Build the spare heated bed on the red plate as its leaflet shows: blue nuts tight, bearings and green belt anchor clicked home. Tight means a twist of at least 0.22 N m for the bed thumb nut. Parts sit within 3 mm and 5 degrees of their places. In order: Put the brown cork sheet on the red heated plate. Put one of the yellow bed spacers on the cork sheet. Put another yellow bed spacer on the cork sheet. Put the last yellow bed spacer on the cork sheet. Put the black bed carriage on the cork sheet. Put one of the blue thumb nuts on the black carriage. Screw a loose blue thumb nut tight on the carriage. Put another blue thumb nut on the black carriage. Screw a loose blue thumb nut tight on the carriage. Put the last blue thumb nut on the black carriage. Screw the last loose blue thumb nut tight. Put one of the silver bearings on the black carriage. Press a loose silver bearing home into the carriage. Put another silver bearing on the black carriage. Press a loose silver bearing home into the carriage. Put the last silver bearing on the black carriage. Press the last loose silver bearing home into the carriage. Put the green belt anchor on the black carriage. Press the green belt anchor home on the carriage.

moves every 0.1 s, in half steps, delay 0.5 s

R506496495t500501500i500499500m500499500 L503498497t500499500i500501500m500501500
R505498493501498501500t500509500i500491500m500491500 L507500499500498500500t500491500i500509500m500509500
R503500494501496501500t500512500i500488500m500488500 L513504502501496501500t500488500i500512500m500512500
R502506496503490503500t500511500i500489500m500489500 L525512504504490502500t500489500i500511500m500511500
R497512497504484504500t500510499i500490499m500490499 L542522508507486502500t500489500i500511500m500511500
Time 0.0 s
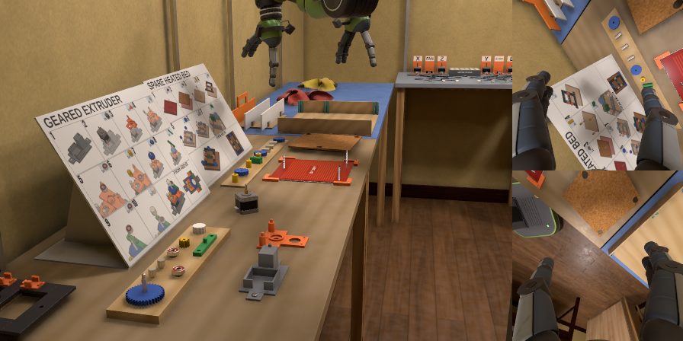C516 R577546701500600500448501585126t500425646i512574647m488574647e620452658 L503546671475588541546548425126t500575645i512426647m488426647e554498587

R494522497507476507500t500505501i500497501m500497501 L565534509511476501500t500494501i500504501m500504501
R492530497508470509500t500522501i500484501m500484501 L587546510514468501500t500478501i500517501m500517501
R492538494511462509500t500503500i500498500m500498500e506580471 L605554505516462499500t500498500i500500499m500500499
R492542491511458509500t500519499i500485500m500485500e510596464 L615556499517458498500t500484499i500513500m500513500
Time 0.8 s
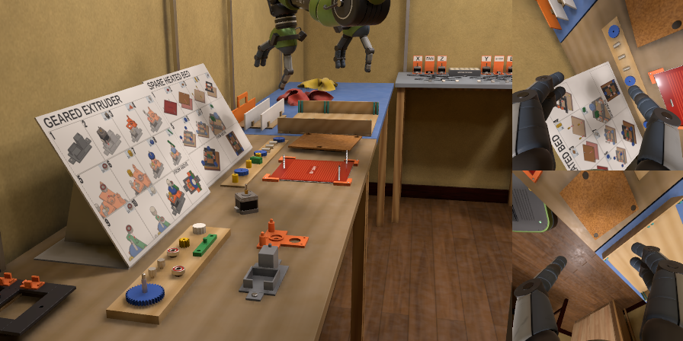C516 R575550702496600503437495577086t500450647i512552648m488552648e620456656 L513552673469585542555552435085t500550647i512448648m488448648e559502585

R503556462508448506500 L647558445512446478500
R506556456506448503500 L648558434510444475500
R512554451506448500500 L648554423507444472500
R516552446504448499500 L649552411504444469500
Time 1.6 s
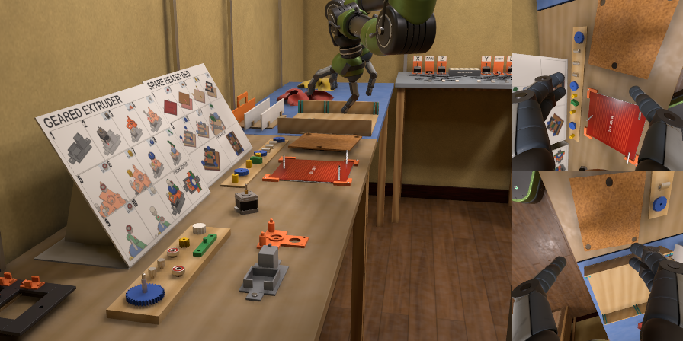C516 R573567696486599507408485535093t500444646i512554647m488554647e625483642 L554570663459585534585549482093t500556645i512445647m488445647e579517565

R543534431501450489500 L641526375488446457500
R544528433499452487500 L634520377485450457500
R544522439498458486500 L619512384485454460500
R538516447498466486500 L599506400483462464500
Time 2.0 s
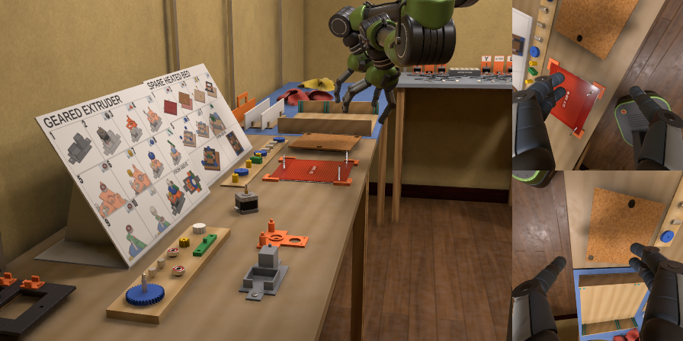C516 R576575687487599505401487508093t500444646i512554647m488554647e630495633 L578578649466591523594533510093t500556645i512445646m488445646e585521549

R532510458499474487500 L578500419486470470500
R524506470499480490500 L555498442488480478500
R517502480 L537498461492486485500
hold
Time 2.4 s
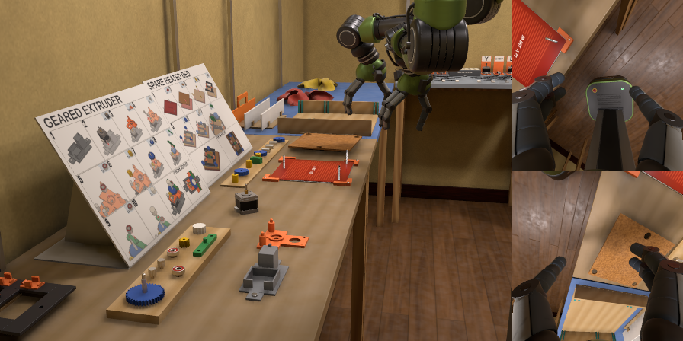C516 R582581677492600501402492481093t500444646i512554647m488554647e637505623 L600582630482598510593513535093t500556645i512445646m488445646e587523534

hold
hold
R501500499
hold
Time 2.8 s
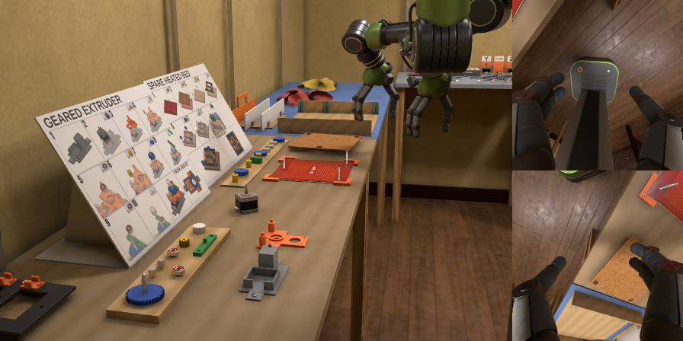C516 R587582670498600500406498467093t500444646i512554647m488554647e641509617 L612583617497600501587502549093t500556645i512445646m488445646e585522523

hold
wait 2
R503496497 L503498497
hold
hold
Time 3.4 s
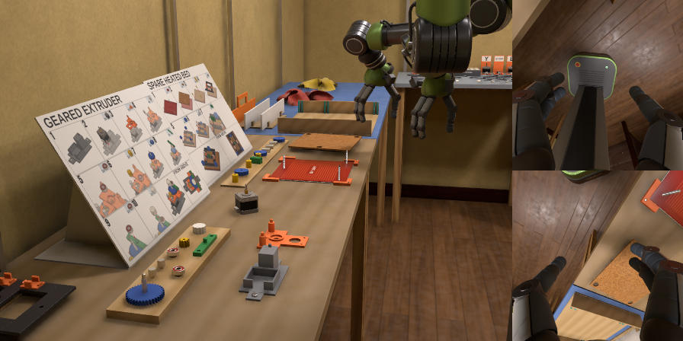C516 R588583669499600500406499466093t500444646i512554647m488554647e642510616 L614583615499600499586501551093t500556645i512445646m488445646e585522522

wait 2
B501499501
B504494507
L501500499 B509487516
B515478527
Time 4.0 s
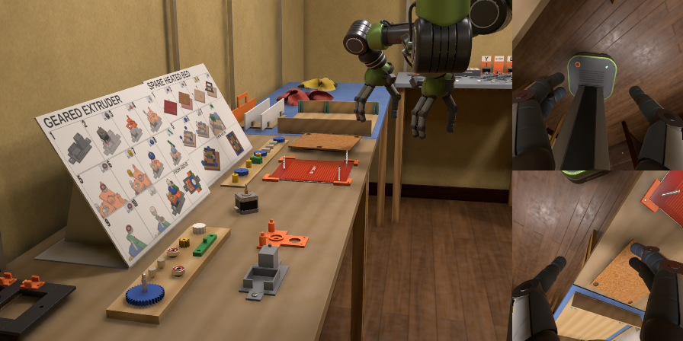C516 R588582669499600500406499466093t500444646i512554647m488554647e643510616 L614583615499600499586501551093t500556645i512445646m488445646e585522521

B521470536
B526463545
B531458552
B535453559
B539449564
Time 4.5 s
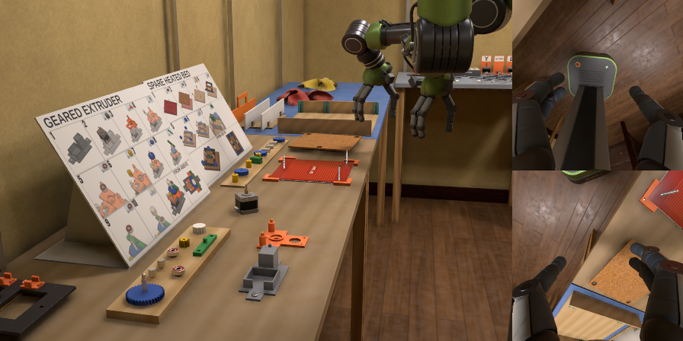C516 R586582670499600500407499464093t500444646i512554647m488554647e642510618 L613582616499600500585501553093t500556645i512445646m488445646e586522523

B541446569
B543445571
B543444572
B543444572
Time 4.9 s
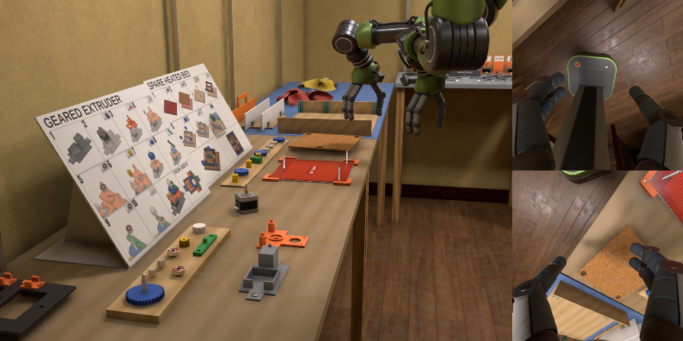C516 R578582679499600500412499452093t500444646i512554647m488554647e640510634 L612583629499600499577501563093t500556645i512445646m488445646e596522533

B542445570
B540447567
B537450562
B533455556
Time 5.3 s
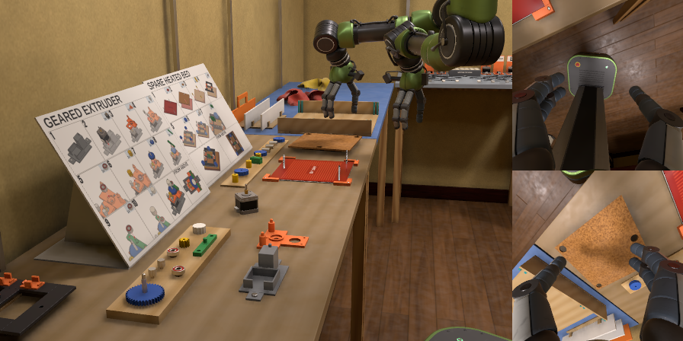C516 R562582690499600499423499436093t500444646i512554647m488554647e631510658 L605583647499600499563501577093t500556645i512445646m488445646e609522550

B529461549
B524467541
B519474533
B513482523
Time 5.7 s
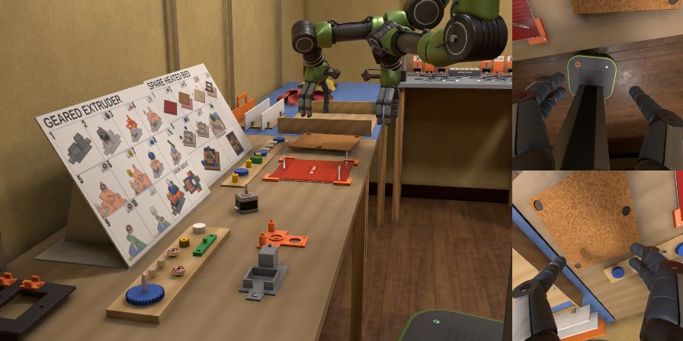C516 R544582698499600499438499422093t500444646i512554647m488554647e618510680 L594583665500600499546501589093t500556645i512445646m488445646e618522570

B507490513
hold
hold
hold
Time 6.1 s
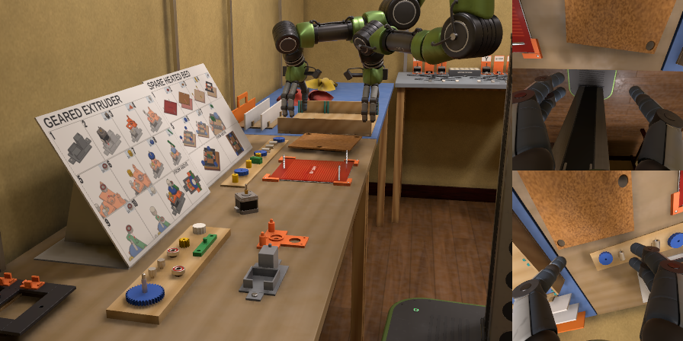C516 R530583701500600499450499413093t500444646i512554647m488554647e606510695 L584583676500600499533501594093t500556645i512445646m488445646e622522585

hold
hold
hold
hold
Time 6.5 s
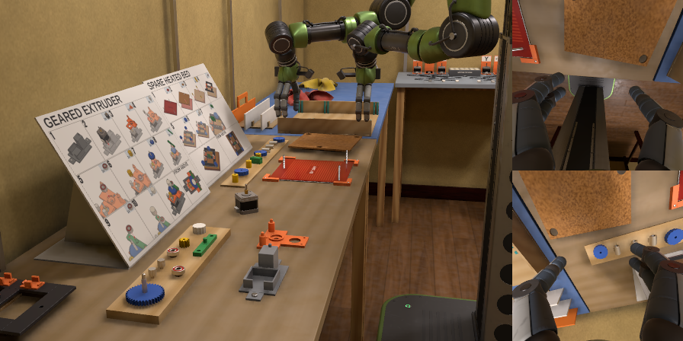C516 R525583701500600499454499411093t500444646i512554647m488554647e602511699 L581583679500600499528501596093t500556645i512445646m488445646e623522590

hold
hold
R504512502 L502512502
R504528504 L502528506
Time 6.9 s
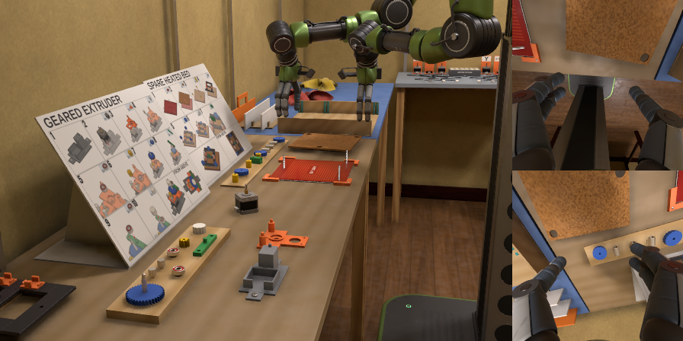C516 R526582701500600499454499411093t500444646i512554647m488554647e602510698 L581583678500600499529501596093t500556645i512445646m488445646e623522590

R506552510 L502552514
R506568514500498500500 L502568518
R508578516 L500580520
R508580514 L500580520
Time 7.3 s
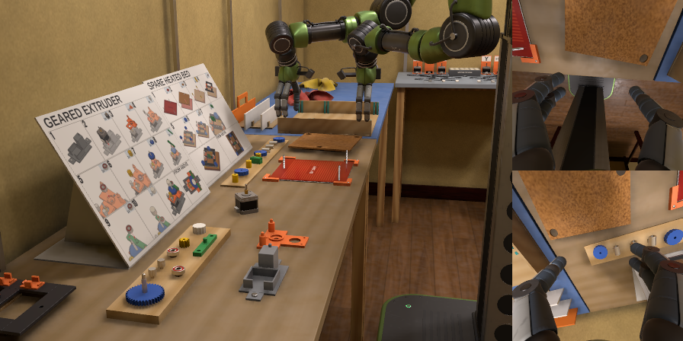C516 R525582701500600499454499411093t500444646i512554647m488554647e602510699 L581583679500600499529501596093t500556645i512445646m488445646e623522590

R510570512 L502572516
R508558508 L502558510
R506546504 L500548506502498502500
R506538500 L500538502
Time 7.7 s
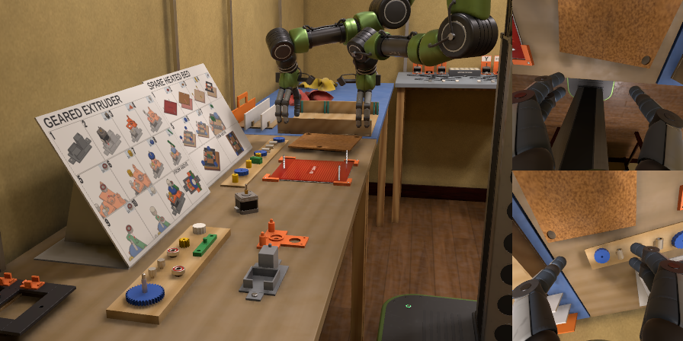C516 R526589702500600499454499411093t500444646i512554647m488554647e600510699 L581589680500600499529501596093t500556645i512445646m488445646e622522592

R508524498 L496526502
R512514496 L494514504500500500500
R514504494 L490504506
R514500494 L490502506
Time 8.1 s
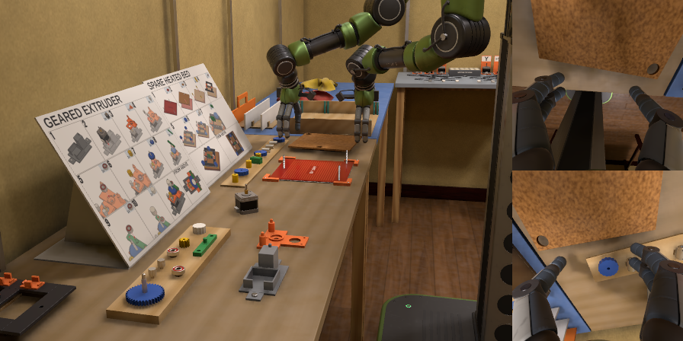C516 R527600704500600499455499411093t500444646i512554647m488554647e596507699 L581601683500600499529501596093t500556645i512445646m488445646e619522595

R514498496 L490500504
R514498496 L490500504
R514500496 L488498504
R516500494t500499500 L488498506
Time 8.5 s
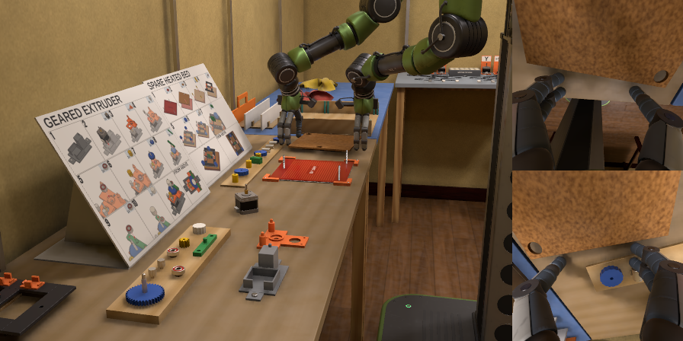C516 R528606704500600499455499411093t500444646i512554647m488554647e594505698 L580606683500600499528501596093t500556645i512445646m488445646e618523597

R516502496i500501500
hold
L490496506
hold
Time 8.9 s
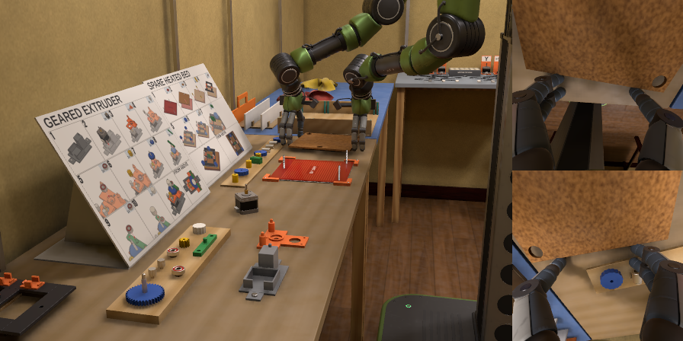C516 R529605704499600499455499411093t500444646i512555647m488554647e596507698 L579606684500600499528501596093t500556645i512445646m488445646e617523598

Li500501501
Ri500500499
R516504496t500498500 Lt500501500
R516494496e506494500 L490486506e496490506
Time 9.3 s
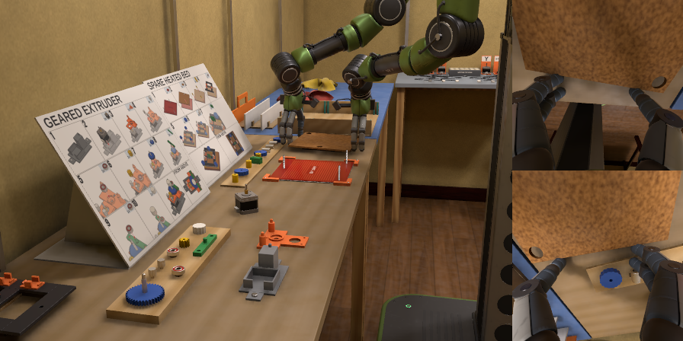C516 R529605703498600499455499411093t500445646i512555647m488554647e597508698 L578606684501600498528501596093t500556645i512444647m488445646e617523599

R516480496e506480500 L490472506e496474506
R516466496t500498499e506464500 L490456506i500501500e496460506
R516462496e506458500 L490452506e496456506
R518470496e504468500 L490460506e496464506
hold
R516496498
Rt500497500i500500501 Li500502500
hold
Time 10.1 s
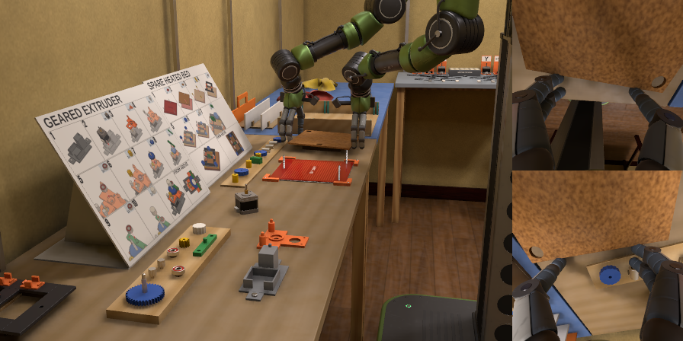C516 R529602703498600500455499411093t500444646i512555646m488554647e597505698 L578604684501600498528502596093t500556646i512444647m488445646e617520599

Lt500502500
L490494508
Li500501499
R516500498 L488490506502502504500
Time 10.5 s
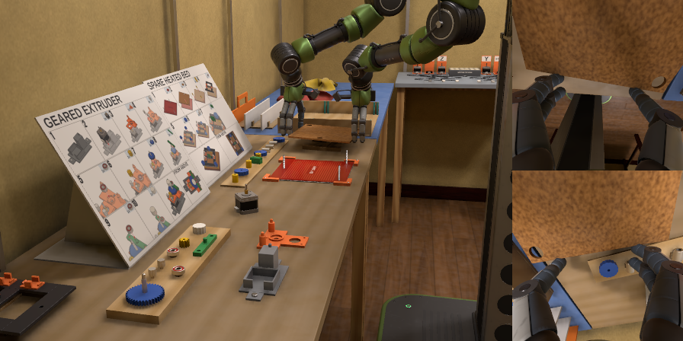C516 R529598703498600499455499411093t500445645i512555646m488554647e597501698 L579600684501600498528502596093t500556646i512445647m488445646e617516599

R516494500500504498500 L486482502502506504500
R518490506500512498500 L480478496502514502500
R520490512500524496500 L476478486502524502500t500500499
R524490520498534496500 L468480480502534502500
R524492522498540496500 L462482474502542504500i500500501
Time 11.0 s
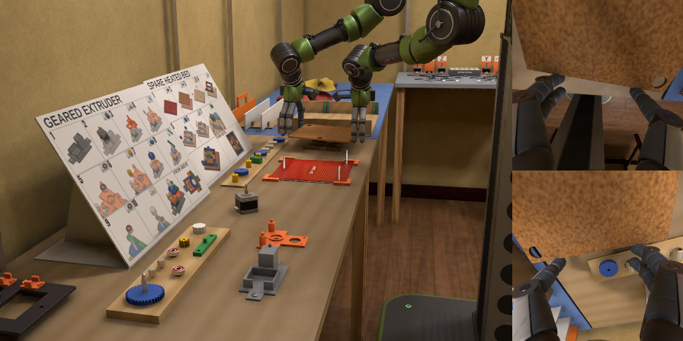C516 R529598703498600499455499411094t500444645i512555647m488554647e597501698 L578600684501600498528502596094t500557646i512446646m488445646e617516599

R526494522498544496500 L456486470502546504500t500501500
R528498520498546496500i500501499 L454488470502548504500i500501501
R530500518498548496500 L450490470502548502500
R532502516498548498500 L448490472502548502500i500502500
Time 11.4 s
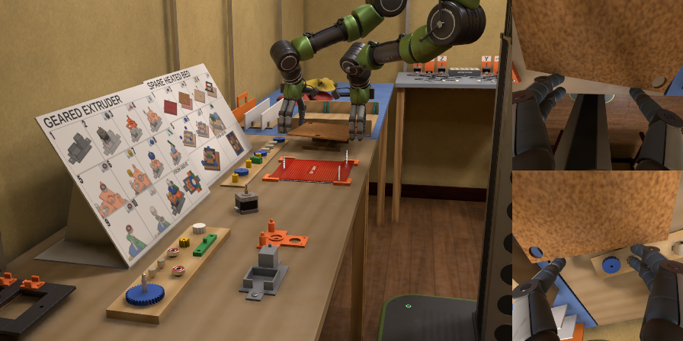C516 R529596705498600500448498415094t500444645i512555647m488554647e598501699 L577598682501600498535501594093t500556645i512445646m488445646e617516598

R532502512498548498500 L446492474502550502500
R534502510498548498500 L444492476502550502500t500502500
R534502506498548498500 L442492478504550502500
R534502504498548498500 L442492482504550502500
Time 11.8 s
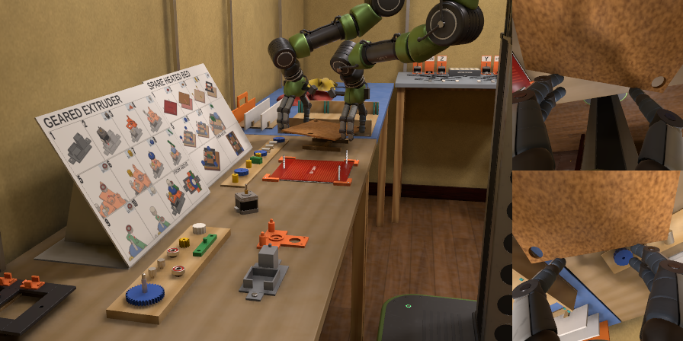C516 R531595709498600500429498429094t500444645i512555647m488554647e597501702 L572597676500600498556501583093t500555645i512444647m488445646e617516599

R536502500498550498500 L440492484504550502500i500503500
R536502498496550498500 L440492488502550502500
R536500494496548498500t500499500 L438492490502550502500t500503500i500503501
R536500490496548498500i500502500 L440492494502550502500i500503501
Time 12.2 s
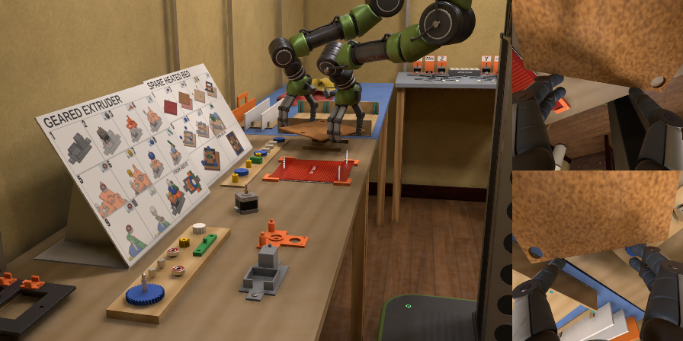C516 R534595713498600500414498450094t500444645i512554646m488554647e598502704 L565596670500600498576501565093t500555645i512444646m488445646e614515602

R536500486496548498500 L440492496502550502500
R536502484496550498500 L440492498504550502500
R534500480496550500500 L438492502504550502500i500504500
R532500476496550500500 L440492504504550502500t500503499
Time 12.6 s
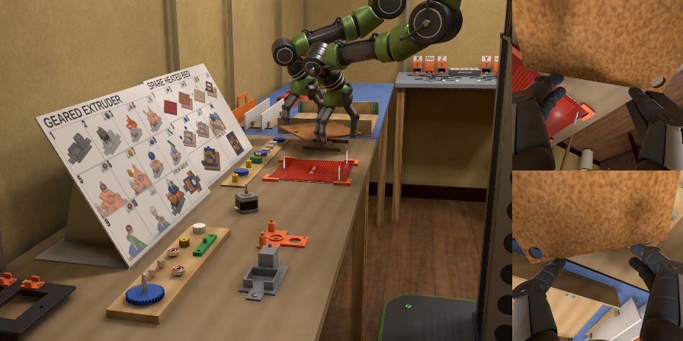C516 R538595715498600501404498474094t500443645i512554646m488554647e601503707 L557596665500600499590501544093t500555646i512444646m488445646e608515606

R530498474496548500500 L444492508502550502500
R528498474496544500500 L448492512502546500500
R522496474496538500500 L458492514502540500500
R518496474496530500500 L468492516504532500500
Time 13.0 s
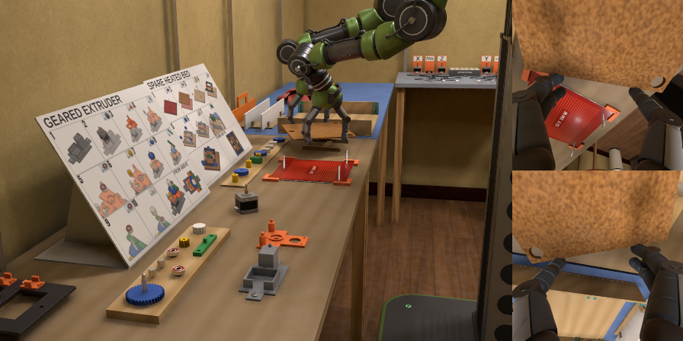C516 R543595715499600501400499499094t500444646i512555646m488554647e605505708 L549596662499600499598501520093t500556646i512444647m488445646e600513611

R510496476496520502500 L480492514504522500500
R506498480496512502500 L490494514
hold
hold
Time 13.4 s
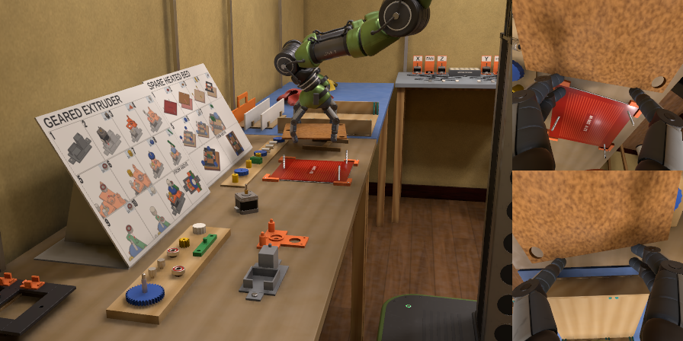C516 R547595714499600501403499524093t500444646i512555646m488554647e611508709 L540596661499600499600501495094t500556645i512445647m488445646e592511616

Rt500497499
hold
hold
Ri500500501 B499504500
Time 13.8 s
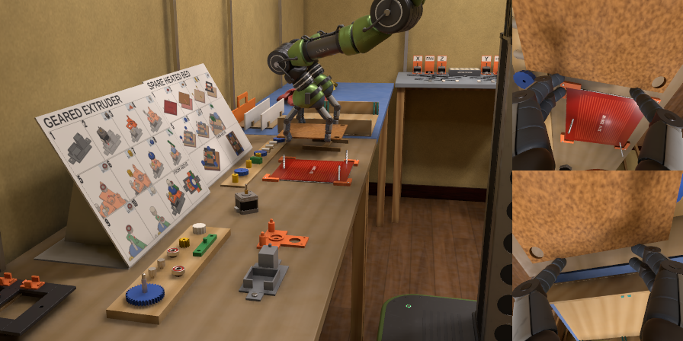C516 R550595712499600501406499535093t500445646i512556646m488554647e614510709 L536596661499600500599501484094t500557645i512445646m488445646e587509619

Li500502501 B496515500
Lt500501500 B492530501
B489543501
Rt500496500 Li500502500 B486553502
B484558502
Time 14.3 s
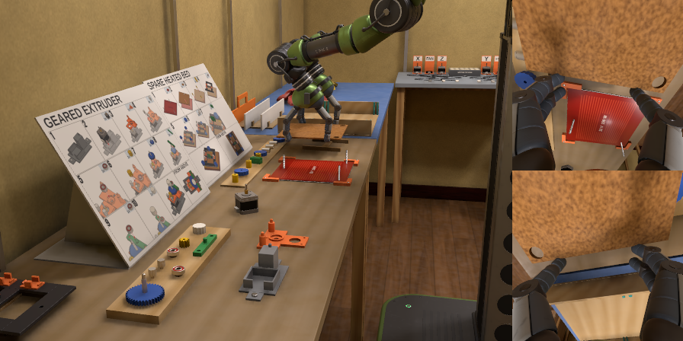C516 R550595712499600501406499535093t500445645i512556646m488554647e615510709 L536596661499600500599501483094t500557645i512446647m488445646e587508619

Ri500500499 B484559502
Ri500500499 B486554501
Rt500500499m500499500 B488546501
Rt500507500i500496500m500495500 B491534501
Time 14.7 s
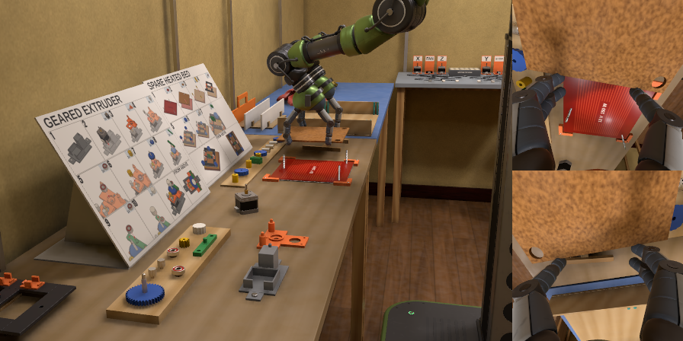C516 R549596699499600501406499535093t500444645i512556647m488554647e614510698 L536596648499600499599501483094t500556645i512445647m488445646e587509608

Rt500513501i500492501m500491501 B494521501
R496498494t500507501i500493501m500495501
Rt500503500i500494500m500499500 Li500502500
Rt500498500i500496501m500503500
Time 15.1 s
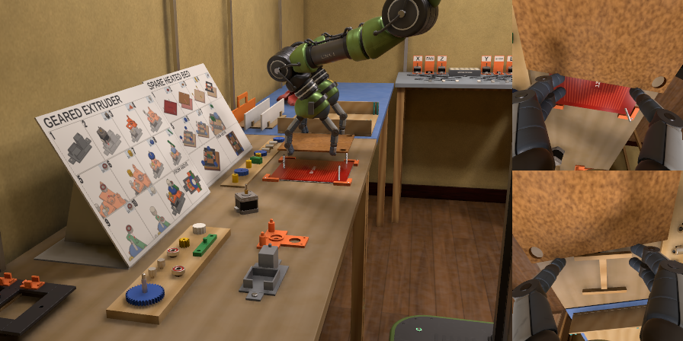C516 R548595672499600502406499535094t500444646i512555647m488554647e614510673 L535596620499600500599501484094t500557646i512445647m488445646e586508583

Rt500497499i500497500m500504499
Rt500497500
Rt500496500m500503499
Ri500498500m500502500 Lt500501499
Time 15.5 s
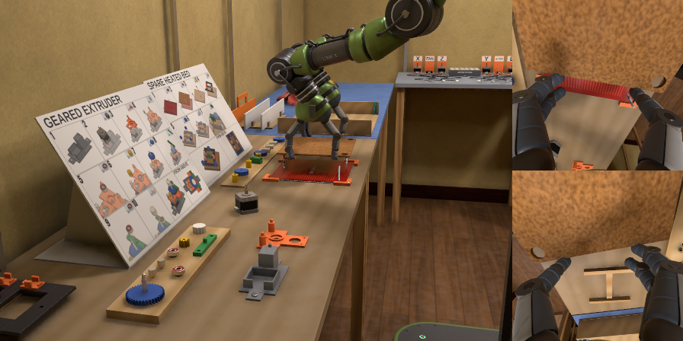C516 R548595664499600501406499535083t500451646i512555647m488548648e613510662 L535596613499600500599501484094t500556646i512445647m488445646e586508572

hold
Ri500499500m500501500
Rt500497500 Lt500501500
hold
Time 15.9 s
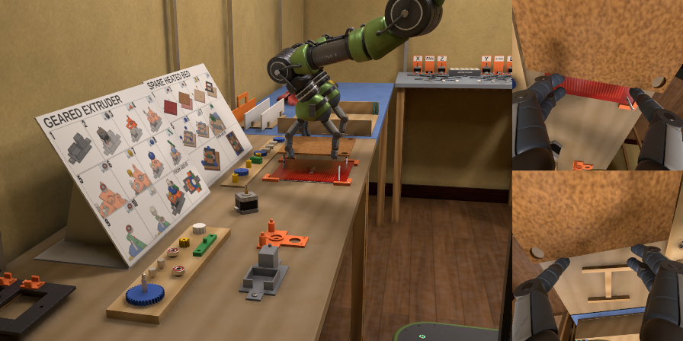C516 R548595666499600501406499535087t500449646i512555647m488552647e613510663 L535596614499600499599501484094t500556646i512445647m488445646e586508573

Rm500501500 Li500501500
hold
hold
R494498474 L500496504502502500500
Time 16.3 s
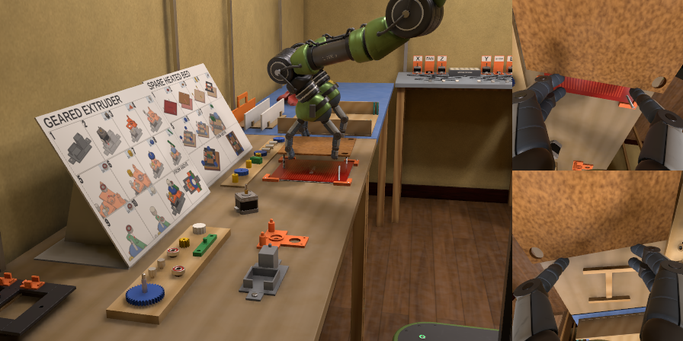C516 R548595665499600501406499535088t500449646i512555646m488553647e613510662 L535596613499600500599501484093t500556645i512445647m488445646e586508572

R489498460498500502500 L494496490
R485500442 L488498472
R479500428498500502500t500497499 L483498458504502500500
R477500420 L481500450504504500500
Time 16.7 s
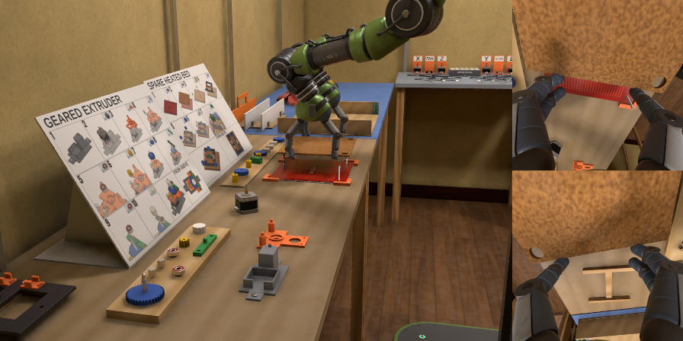C516 R548595665499600501406499535089t500448646i512555646m488554647e613510662 L535596614499600500599501484094t500556645i512445647m488445646e586508573

R477500418496502502500 L481500448
R481508430 L485508460t500501501
R485520448496500502500 L490518478
R489530466 L496530494
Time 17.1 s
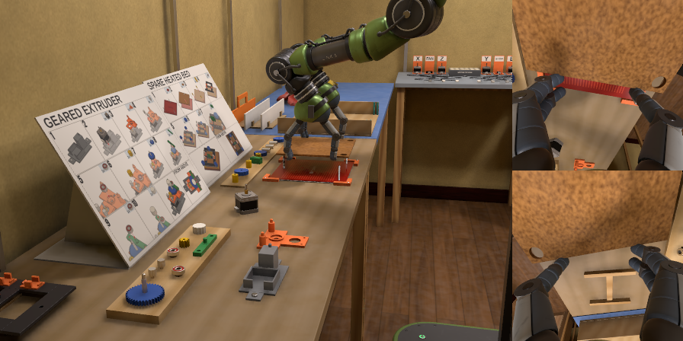C516 R547596661499600501406499535089t500448646i512555646m488554647e612509662 L534596610499600499599501483094t500556645i512445647m488445646e586509572

R492536476 L500536506t500501500
R494536482 L502538512
R496534484 L504536514t500499500i500503501m500502501
R496524484 L504526514t500493500i500507501m500507501
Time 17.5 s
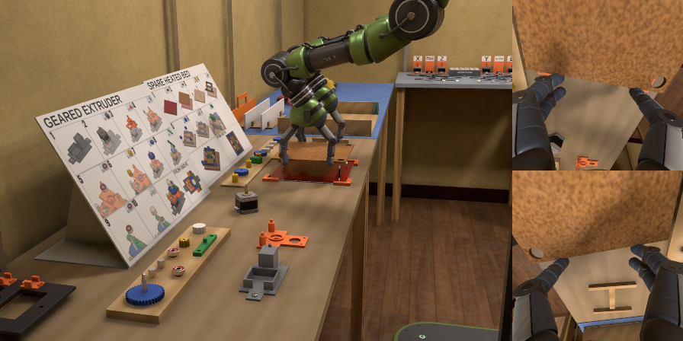C516 R544597652499600502407499537089t500448646i512555646m488554647e609508659 L530597600499600500598501482094t500556646i512445647m488445646e586509568

Lt500488501i500511501m500511501
Lt500488500
Lt500492500i500508500m500503500
Lt500499500i500505500m500497500
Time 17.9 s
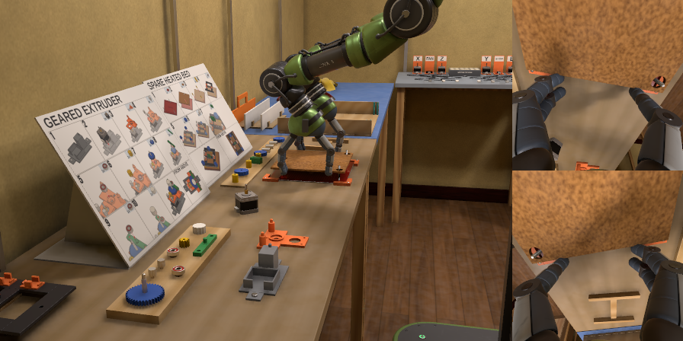C516 R544603650499600502407499537089t500448646i512555646m488554647e605506658 L530603599499600499598501482094t500556646i512445647m488445646e583508569

Lt500503500i500503500m500495500
R494496486 Lt500505499i500502500m500494499
R492498486 L504498514m500495499
R490500488496496502500 L506500514504500500500t500504499i500501500
